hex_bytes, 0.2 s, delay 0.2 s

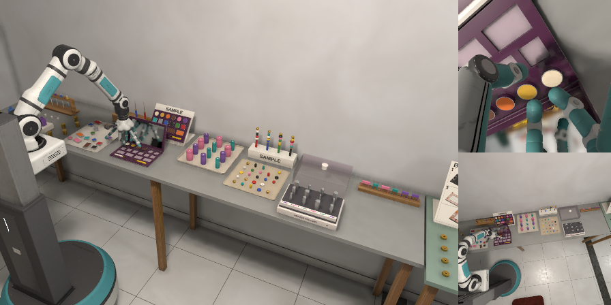R -553 1162 1866, 2 100 2, 37 -2 93, 33, tips 0 -25 147, 113 -37 129, 14 19 147, -14 19 147, -112 -36 129. Base. Camera 1219, 2 55 84, 100 -4 0

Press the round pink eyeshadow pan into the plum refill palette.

A9E7A58058198077CDCAD800800800800800800800800800800800800800800800800800800
